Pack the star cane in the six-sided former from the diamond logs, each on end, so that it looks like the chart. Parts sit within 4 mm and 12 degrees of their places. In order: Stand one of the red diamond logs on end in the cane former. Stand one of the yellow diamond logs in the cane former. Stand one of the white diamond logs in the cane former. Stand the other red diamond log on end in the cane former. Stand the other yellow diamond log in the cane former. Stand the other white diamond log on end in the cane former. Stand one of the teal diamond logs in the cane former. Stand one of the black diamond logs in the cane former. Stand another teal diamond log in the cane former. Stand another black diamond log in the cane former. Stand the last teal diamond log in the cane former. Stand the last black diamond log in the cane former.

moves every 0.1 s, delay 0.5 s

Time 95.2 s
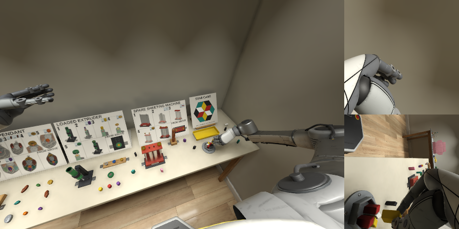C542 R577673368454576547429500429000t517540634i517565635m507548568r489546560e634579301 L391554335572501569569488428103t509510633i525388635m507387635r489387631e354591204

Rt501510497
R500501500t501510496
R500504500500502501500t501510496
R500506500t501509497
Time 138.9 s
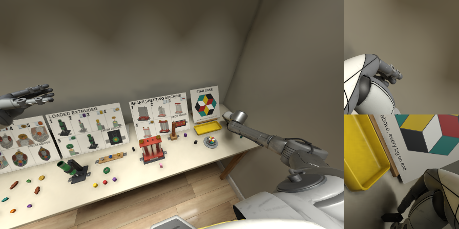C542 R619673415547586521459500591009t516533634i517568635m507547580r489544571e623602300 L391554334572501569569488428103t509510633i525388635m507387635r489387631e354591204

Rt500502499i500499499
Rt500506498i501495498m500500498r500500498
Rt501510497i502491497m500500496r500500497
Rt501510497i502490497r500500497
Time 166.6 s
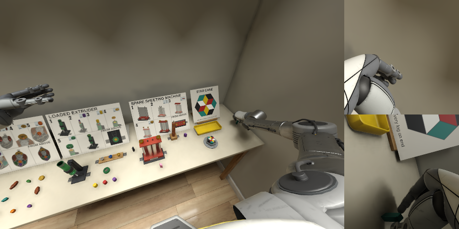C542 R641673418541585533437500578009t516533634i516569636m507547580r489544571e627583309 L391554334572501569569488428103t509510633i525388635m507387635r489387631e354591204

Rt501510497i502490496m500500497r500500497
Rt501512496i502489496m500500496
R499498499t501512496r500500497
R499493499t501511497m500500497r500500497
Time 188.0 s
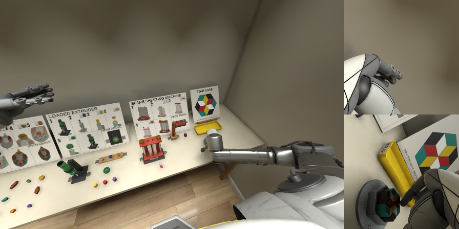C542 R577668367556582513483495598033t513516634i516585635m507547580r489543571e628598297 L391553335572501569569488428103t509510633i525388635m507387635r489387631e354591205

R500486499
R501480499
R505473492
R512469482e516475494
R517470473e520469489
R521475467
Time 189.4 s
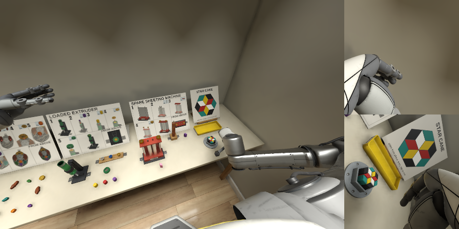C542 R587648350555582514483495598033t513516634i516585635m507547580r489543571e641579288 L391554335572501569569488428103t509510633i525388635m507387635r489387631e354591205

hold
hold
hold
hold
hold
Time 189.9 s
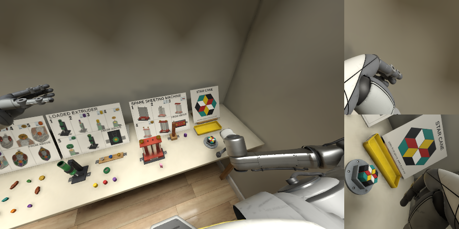C542 R588648348556582513483495598033t513516634i516585635m507547580r489543571e642577287 L391554335572501569569488428103t509510633i525388635m507387635r489387631e355591205

hold
hold
hold
hold
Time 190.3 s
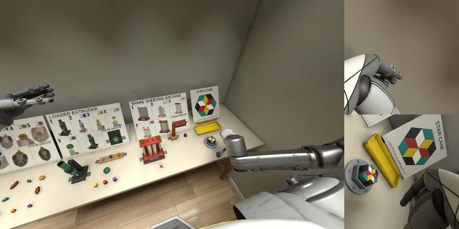C542 R588648348556582513483495598033t513516634i516585635m507547580r489543571e642577287 L391554335572501569569488428103t509510633i525388635m507387635r489387631e355591205

hold
hold
hold
hold
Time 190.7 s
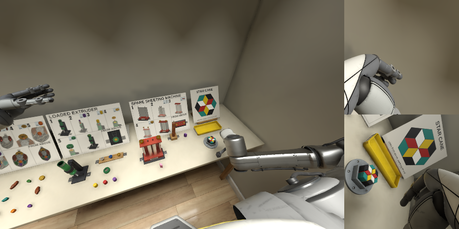C542 R588648348556582513483495598033t513516634i516585635m507547580r489543571e642577287 L391554335572501569569488428103t509510633i525388635m507387635r489387631e355591205

done
